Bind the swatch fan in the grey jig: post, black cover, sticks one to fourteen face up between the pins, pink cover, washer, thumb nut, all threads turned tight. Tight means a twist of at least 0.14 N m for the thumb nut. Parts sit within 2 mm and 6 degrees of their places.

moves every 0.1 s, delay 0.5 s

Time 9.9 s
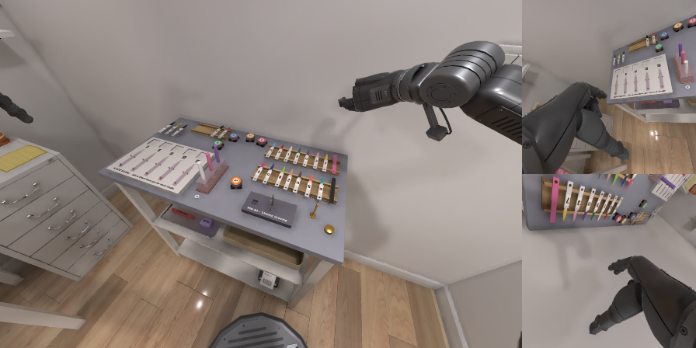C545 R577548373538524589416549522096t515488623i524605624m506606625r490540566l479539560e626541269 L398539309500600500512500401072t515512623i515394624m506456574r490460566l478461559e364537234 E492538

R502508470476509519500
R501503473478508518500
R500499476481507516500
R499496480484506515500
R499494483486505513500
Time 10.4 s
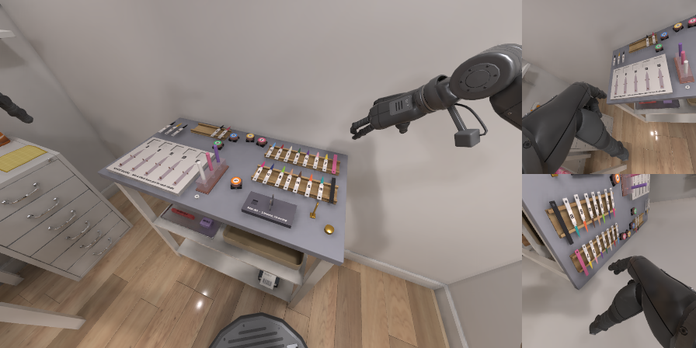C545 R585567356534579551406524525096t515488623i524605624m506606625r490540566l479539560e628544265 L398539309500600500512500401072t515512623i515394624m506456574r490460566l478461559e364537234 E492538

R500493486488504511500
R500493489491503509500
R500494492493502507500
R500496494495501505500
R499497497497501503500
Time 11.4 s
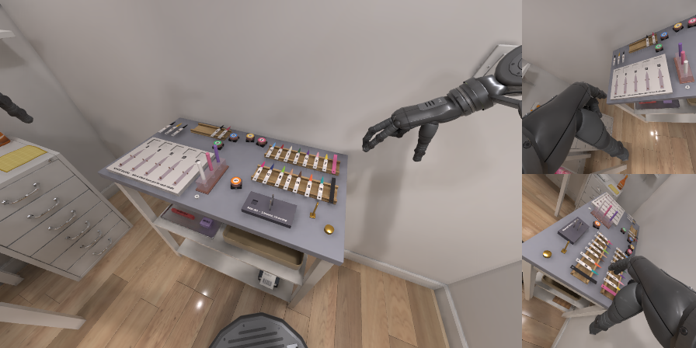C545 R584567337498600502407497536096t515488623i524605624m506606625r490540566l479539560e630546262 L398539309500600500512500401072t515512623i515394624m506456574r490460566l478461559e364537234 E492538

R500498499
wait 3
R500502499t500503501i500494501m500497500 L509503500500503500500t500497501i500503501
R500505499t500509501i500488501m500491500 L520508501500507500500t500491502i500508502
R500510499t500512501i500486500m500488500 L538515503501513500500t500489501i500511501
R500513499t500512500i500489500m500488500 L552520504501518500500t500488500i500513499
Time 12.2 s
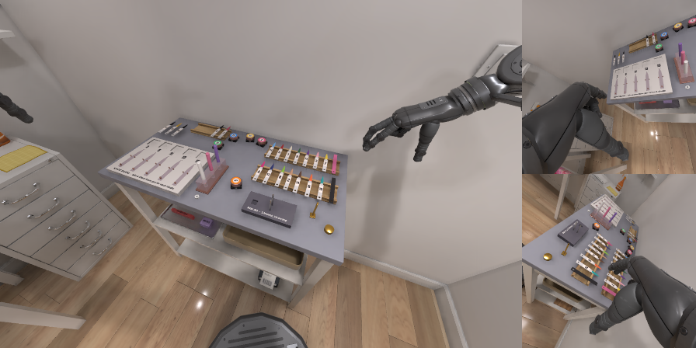C545 R584567337497600501407496537096t515488623i524605624m506606625r490540566l479539560e630546262 L398539309500600500512500401072t515512623i515394624m506456574r490460566l478461559e364537234 E492538

R500516499t500511500i500488500m500488500 L562523505501521500500t500491497i500511493
R500516499t500512500i500487500m500488500 L564525505501522500500t500491492i500512486
R500513500t500514500i500488500m500488500 L564525505502522499500t501488484i501511484e507495522
R500509499t500512500i500488500m500488500 L564526505502523499500t500490486i501510490
R500504499t500510500i500488500m500488500 L564525504501522499500t500490490i501510496
Rt500509500i500489500m500488500 L564526505501522499500t501489496i501510499
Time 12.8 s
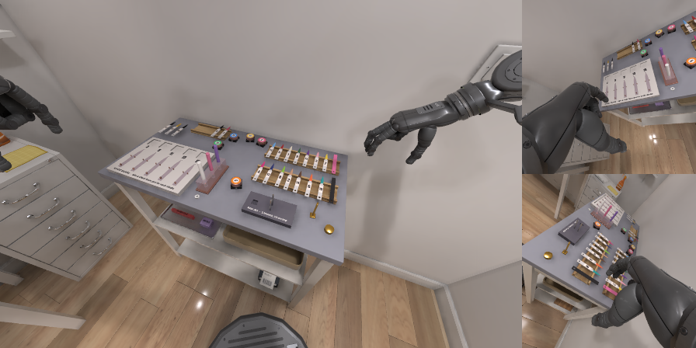C545 R584570337497600501407496537076t515500624i524590625m506594625r490540566l479539560e631547261 L410544310500600501498501400053t515500625i515408625m506456574r490460566l478461559e364538236 E492538

Rt500510500i500495500m500489500 L564525505501522498500t501490499i500505500
Rt500509500i500497500m500495500 L563525505501522498500t501491500i500505500e521501541
Rt500504500m500496500 L563525505501522499500t500501499i501503499m500500499e524500543
Rm500499500e499497500 L563525505502522499500t499506500i500502500m501500500
R499498499t500505499i500496499m500496499r500500499l500500499 L563525505502522498500t500501500i500501500m500500501
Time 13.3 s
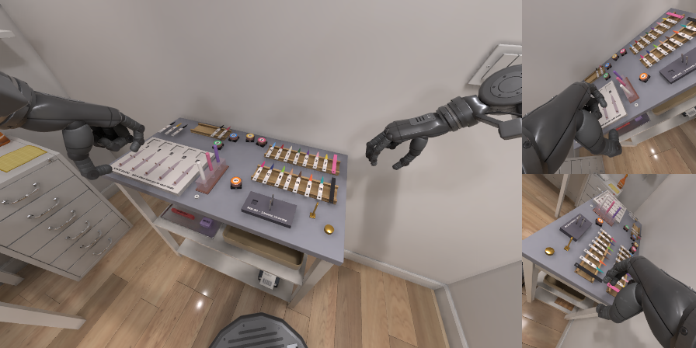C545 R584576337497600501407496537038t515519624i524570625m506574625r490540566l479539560e631549259 L440556312500600502462502407026t516483608i516427608m506456574r490460566l478461559e368536249 E492538

Rt500502500i500499500m500499500 L564525505501523498500t501497500m500500501
L563526505501522498500
L562525506501522499500t500498499i500503499
Ri500501500l500500501 L562525505502522498500t500493498i501508497m500500497r500499498l501500498
Rr500500501 L563525505501522498500t500499500i500501500m500500499r500499500l501500500e550518534
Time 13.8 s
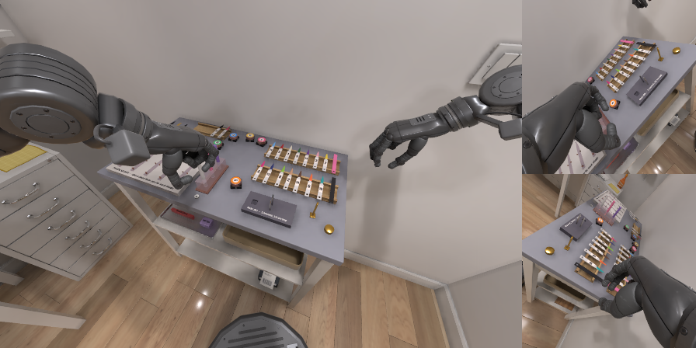C545 R584576336497600501407496537020t515529625i524563626m506564626r490540566l479539560e631548259 L470568314502600503432504427015t517476606i518435607m506456574r490460566l478461559e380536269 E492538

L563525505501522498500t500500501i499497501m500500501r500500501
L563525506501522498500i499496502
R499498499 L562524506501522498500m500500501
L558523505501520498500
L546518504501516499500
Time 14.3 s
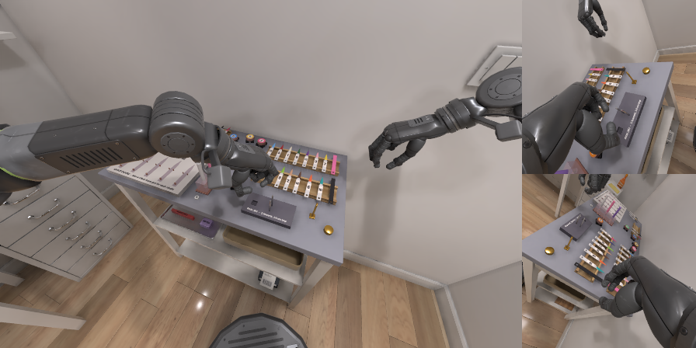C545 R583577337497600501407496537017t515531625i524562625m506562625r490540566l479539559e631548259 L501581317505600502410506456009t517471606i518438606m506457574r490460565l479461559e400543289 E492538

L532513502501511499500e536512505
L516505501501506499500e519504502
hold
hold
hold
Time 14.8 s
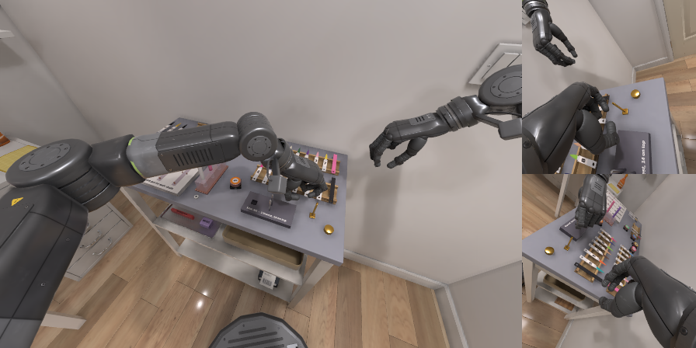C545 R583576336497600501407496537017t515531625i524563625m506562625r490540566l478539560e630548259 L531592318508600500401508490010t517471607i518436608m506457575r490460566l479461559e427553300 E492538

hold
hold
hold
R499498498 L498498499
hold
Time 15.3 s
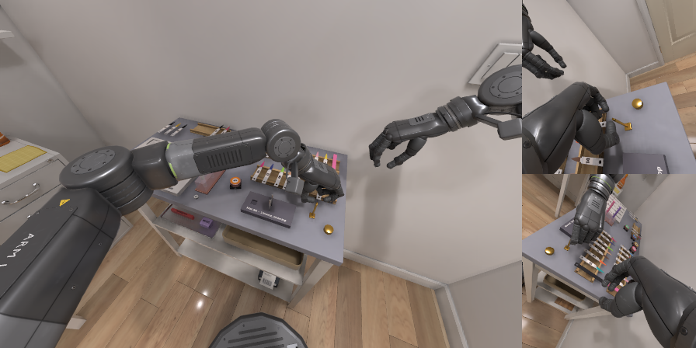C545 R583576336497600501407496537017t515531625i524563625m506562625r490540566l478539560e630548259 L539596319509600500400509501010t517471607i518436608m506457575r490460566l479461559e436557301 E492538

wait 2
L500501499500491500500
L501503499500481500500
L500507499500472500500
L499509499501469500500
L498511499500468500500
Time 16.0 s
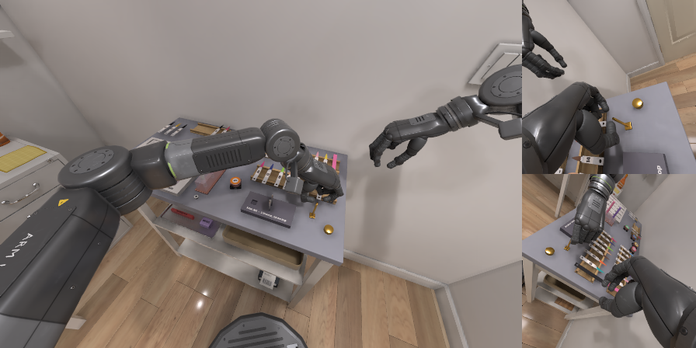C545 R583576336497600501407496537017t515531625i524563625m506562625r490540566l478539560e630548259 L539596319509600500400509501010t517471607i518436608m506457575r490460566l479461559e436556301 E492538

R499499499 L499511499500470499500
L499512499500472499500
L499510499501475499500
L499508499500482500500
L499505499500490500500
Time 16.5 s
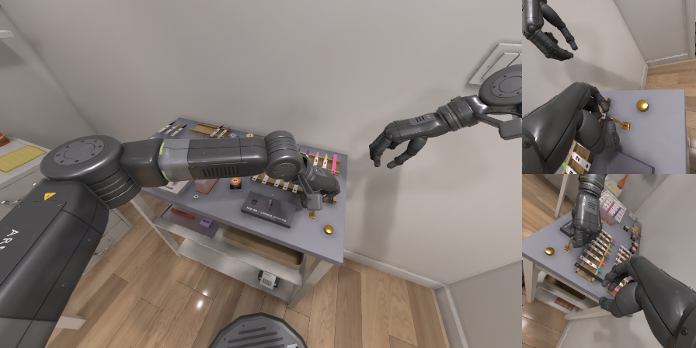C545 R583576336497600501407496537017t515531625i524563625m506562625r490540566l478539560e630548259 L539599319508600504406509466010t517471607i518436608m506457575r490460566l479461559e434551301 E492538

L499503499500496500500
Lt500497500i500503500
Lt500495500i501505500
Li501505500
Lt500497500i501505500
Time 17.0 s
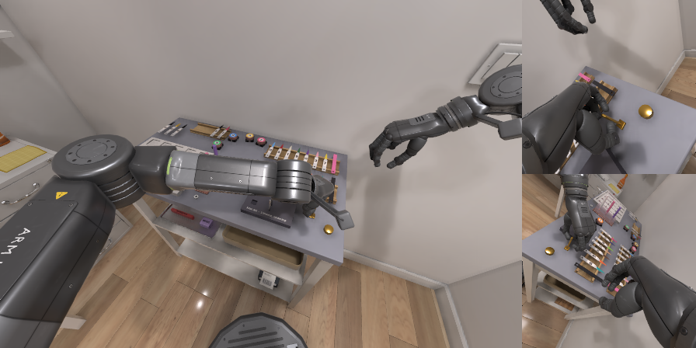C545 R583576336497600501407496537017t515531625i524563625m506562625r490540566l478539560e630548259 L539604320507600507426510433010t517471607i518436608m506457575r490460566l479461559e437551301 E492538

Li500505500
Lt500498500i500505500
Lt500498500i500505500
Lt500497500i500505500
Lt500501499i500501499
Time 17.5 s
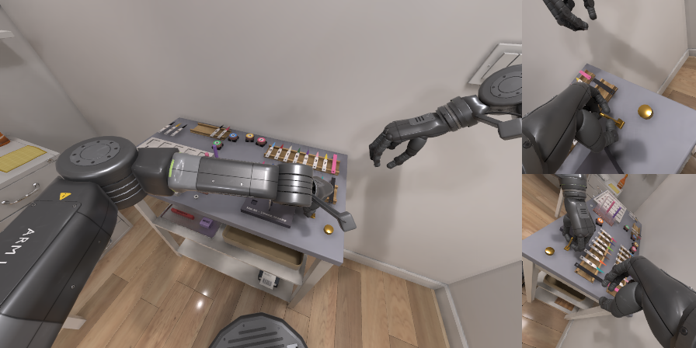C545 R583576336497600501407496537017t515531625i524563625m506562625r490540566l478539560e630548259 L539605320507600507428510432003t517467607i518441608m506457575r490460566l479461559e438552301 E492538

Lt501500498i501502498m500500498r500500498l500500499
Lm500500497r500500497l500500498
Lt500497499m500500497l500500497
Lm500500497r500500498
Lr500499498
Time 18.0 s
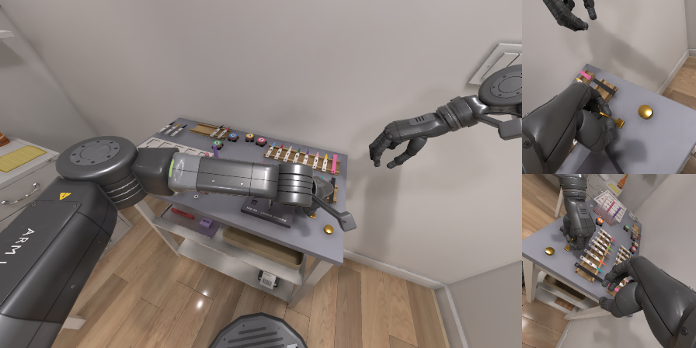C545 R583576336497600501407496537017t515531625i524563625m506562625r490540566l478539560e630548259 L539605320507600507428510432000t517464607i519447609m507457574r490460566l479461559e438552301 E492538

hold
hold
L499494499e503493500
L498489499
L492485501499500499500
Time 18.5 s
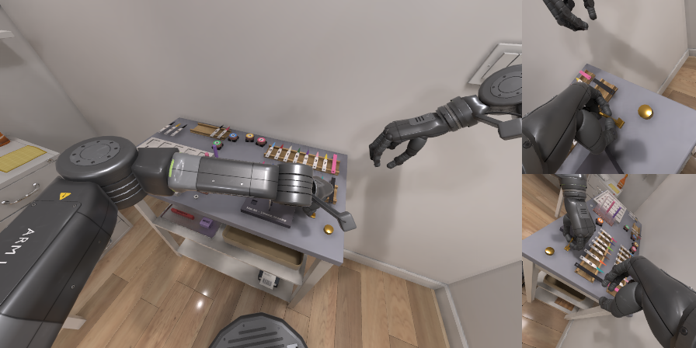C545 R583576336497600501407496537017t515531625i524563625m506562625r490540566l478539560e630548259 L539605320507600507428510432000t517464606i520447608m507457570r490460563l479460556e438552301 E492538

L483484503497501499500
L469478507495503497500
L457472509493505496500
L448466512492505495500
L445465512491505495500
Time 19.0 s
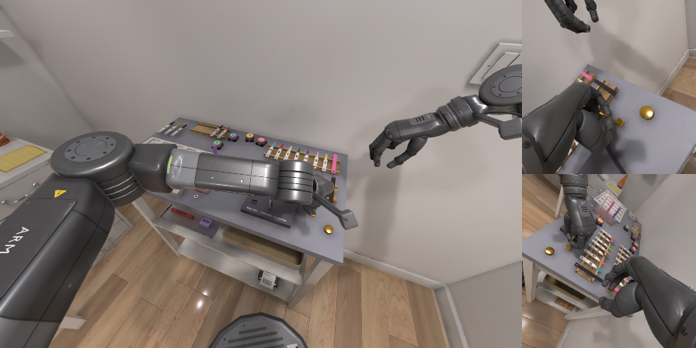C545 R583576336496600501407496537017t515531625i524563625m506562625r490540566l478539560e630548259 L538602320507600506428510432000t517464606i520447608m507457570r490459562l479460556e437549301 E492538

L443469513490505495500
L442475514489505495500e456503481
L447486512490505495500
L455497510492504496500
L470513506495503497500
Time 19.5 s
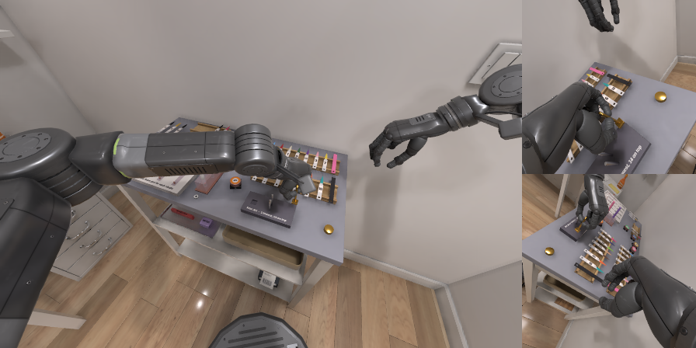C545 R583576336497600501407496537017t515531625i524563625m506562625r490540566l478539560e631548259 L522591324513599497424507435000t517464606i520447608m507457570r490459562l479460556e421547298 E492538

L483524503497502499500
L494531500
L498532499
L500526499
L499518499e500506500
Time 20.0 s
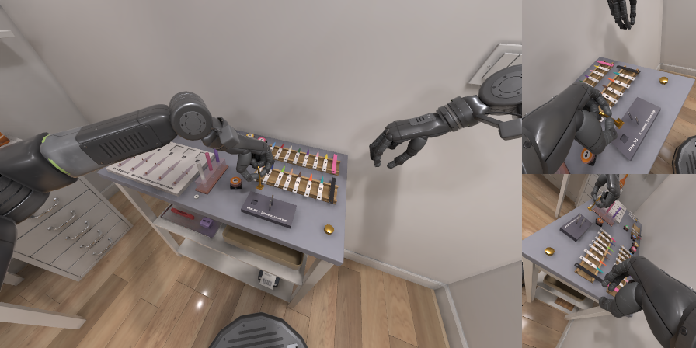C545 R583576336497600501407496537017t515531625i524563625m506562625r490540566l478539560e631548259 L499584329519596481420504440000t517464606i520447608m507457570r490459562l479461556e401550290 E492538

L499509499
hold
hold
hold
L499500499498494501500
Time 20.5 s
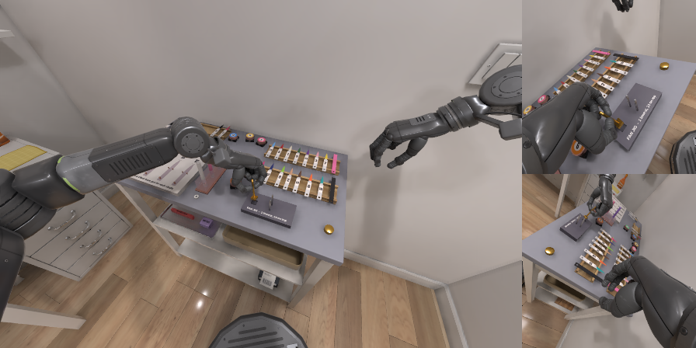C545 R583576336497600501407496537017t515531625i524563625m506562625r490540566l478539560e631548259 L496597330519596479419503441000t517464606i520447608m507457570r490459562l479461556e399558288 E492538

L499502499495489501500
L499504498493485501500
L499504498494486501500
L499502499496490501500
L498500501
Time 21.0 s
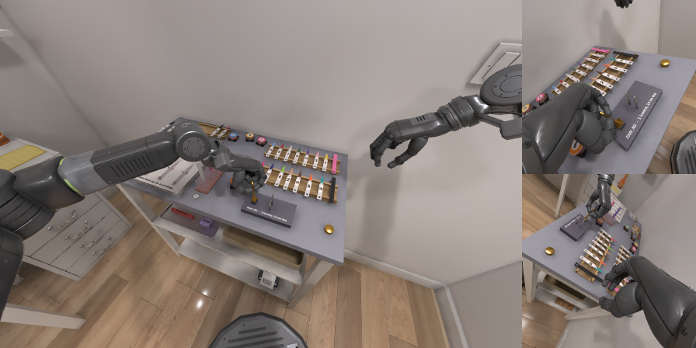C545 R583576336497600501407496537017t515531625i524563625m506562625r490540566l478539560e631548259 L496599330519596479420503441000t517464606i520447608m507457570r490459562l479461556e398558288 E492538

L498499502
L498499503501500500500
L499499500505500502500
L501500496510500504500
L502500493513501506500
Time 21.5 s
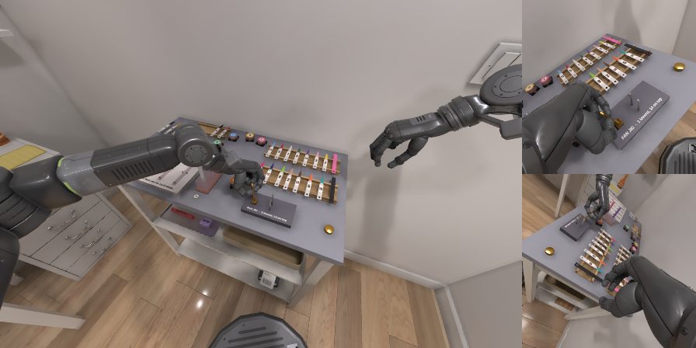C545 R583576336497600501407496537017t515531625i524563625m506562625r490540566l478539560e631548259 L496600330522594475433496426000t517464606i520447608m507457570r490459562l479461556e398557288 E492538

L502501492514500507500
L502501493514500507500
L502501493513500506500e502492501
L501500495509500503500
L500499497504500501500
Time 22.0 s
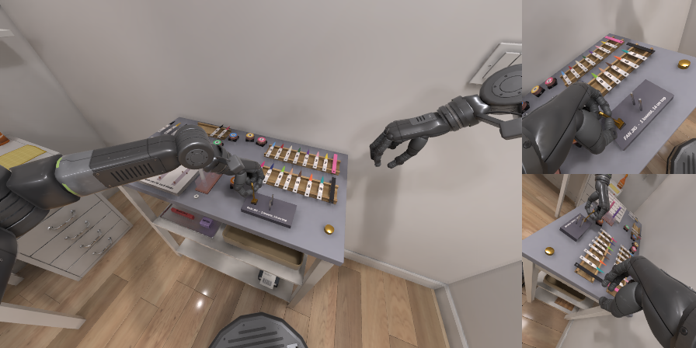C545 R583576336497600501407496537017t515531625i524563625m506562625r490540566l478539560e631548259 L496601330518597484433500426000t517464606i520447608m507457570r490459562l479461556e398555288 E492538

hold
L499499499
hold
Lt501499500i500501500
Lt500500501i500501500
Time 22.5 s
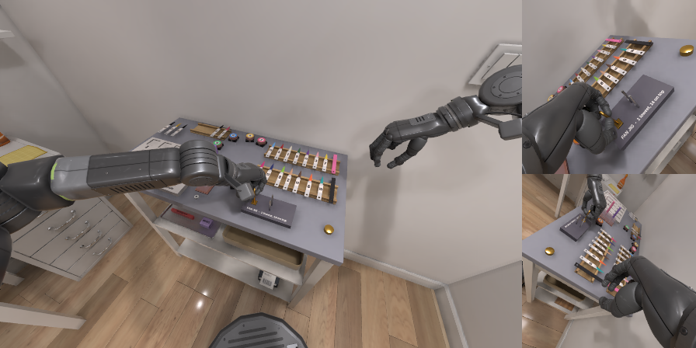C545 R583576336497600501407496537017t515531625i524563625m506562625r490540566l478539560e631548259 L497602329511599501433508426000t517464606i520447608m507457570r490459562l479461556e398553289 E492538

Lt500501500i500499500
Lt500502499i500498499
Lt500502499i500497499
Lt500503500i500497500
Lt500507501i499491500m500500502r500500502l500500501
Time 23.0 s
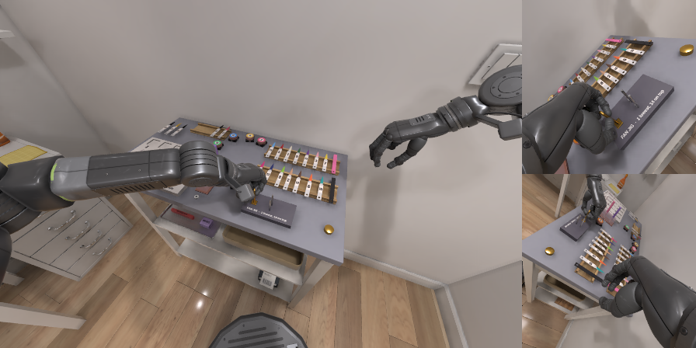C545 R583576336497600501407496537017t515531625i524563625m506562625r490540566l478539560e631548259 L497602329511599501433508426000t517465606i519447608m507457570r490459562l479461556e398553289 E492538

Lt500504500m500500503l500500502
Lm500500503
Lt500499500i499498500m500500502r500500502l500500502
R496501499 L499495499
R491506499 L499488499m500500501
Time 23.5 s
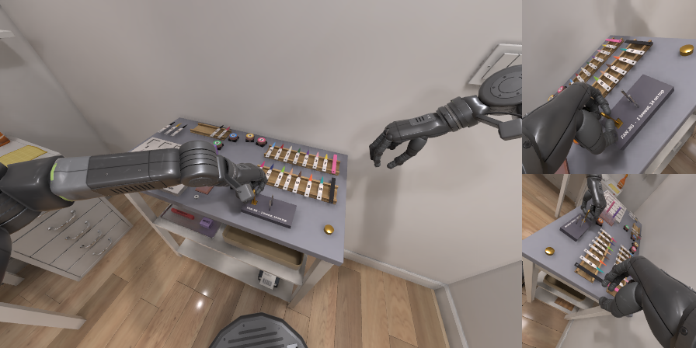C545 R583576336497600501407496537017t515531625i524563625m506562625r490540566l478539560e631548259 L497602329511599501433508426005t517469606i519441608m507457570r490459562l479460556e398553289 E492538

R482515499 L499479499r500501501
R472524498 L500473499
R463533498e498500507 L497474499500501500500t500502500i499498500
R458537498e497499511 L493479500500503500500
R458537498e495499513 L480484503500508501500t500502500i500498500
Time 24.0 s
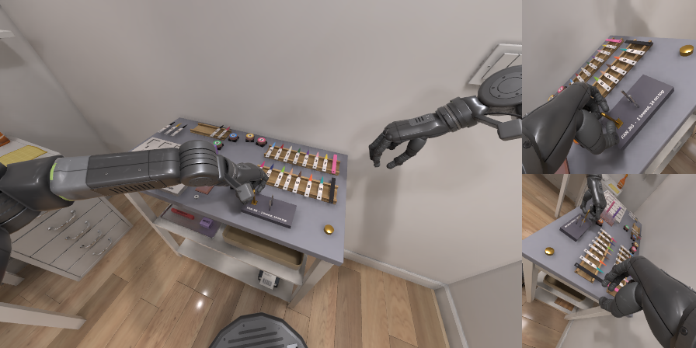C545 R583576336497600501407496537017t515531625i524563625m506562625r490540566l478539560e631548259 L496601329511599501433508426009t517470606i518436607m507457573r490459565l479461559e398553289 E492538

R463536498 L465485506501514502500
R472529499 L450482510501520502500
R482521499 L442483511501524502500
R491511498 L437484512501527502500
R497504499 L436484512502528502500
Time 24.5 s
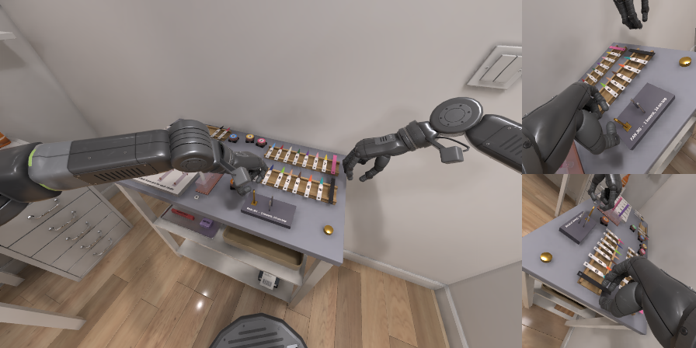C545 R568591337497600501407497537017t515531625i524563625m506562625r490540566l478539560e630549262 L495592329510599501431508428012t517472606i517434608m507457574r491460566l479461559e398548288 E492538

R500500499500500500500 L436484511502528501500e488506488
L438484511503527501500
L446487509502523501500
L460490507502517501500
L477494504501511501500
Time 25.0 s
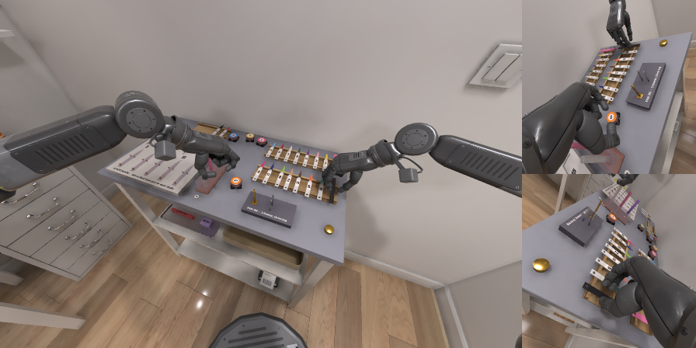C545 R558602336497600501407496537017t515531625i524563625m506562625r490540566l478539560e628550267 L468583335507600499408506460013t517473606i518433607m507457574r491460566l479461559e385551277 E492538

L490497501
L497498499500502501500
R499499499
hold
R499500499
